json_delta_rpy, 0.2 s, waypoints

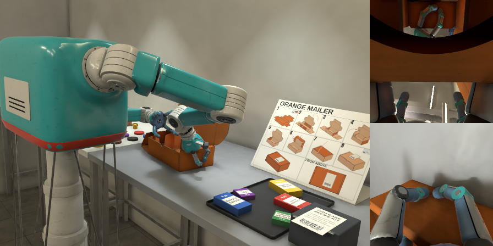R 473 -176 28, 50 -8 -86, -52 77 -37, 14, tips 0 -14 121, 12 0 120, 0 14 120, -12 0 120. L 499 44 132, -20 -98 -1, 69 -13 -71, 121, tips 0 68 123, 67 0 123, 0 -66 123, -66 0 123. Base. Camera -454 -991 448, 70 68 -21, 71 -71 4

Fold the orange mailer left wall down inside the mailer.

{"right": {"position": {"x": 1.0, "y": -0.1, "z": -1.2}, "rotation": {"roll": 0.0, "pitch": -0.1, "yaw": 0.0}, "grip": 0.00, "thumb": {"thumb_x": 0.0, "thumb_y": 4.4, "thumb_z": -2.3}, "index": {"index_x": -4.3, "index_y": 0.0, "index_z": -2.4}, "middle": {"middle_x": -2.0, "middle_y": -5.8, "middle_z": -2.2}, "ring": {"ring_x": 6.8, "ring_y": 0.0, "ring_z": -3.7}}, "left": {"position": {"x": 0.2, "y": -0.2, "z": 0.1}, "thumb": {"thumb_x": 0.0, "thumb_y": -0.7, "thumb_z": 0.3}, "index": {"index_x": 0.4, "index_y": 0.0, "index_z": -0.2}, "middle": {"middle_x": 0.0, "middle_y": -0.2, "middle_z": -0.1}, "ring": {"ring_x": -1.0, "ring_y": 0.0, "ring_z": 0.0}}}
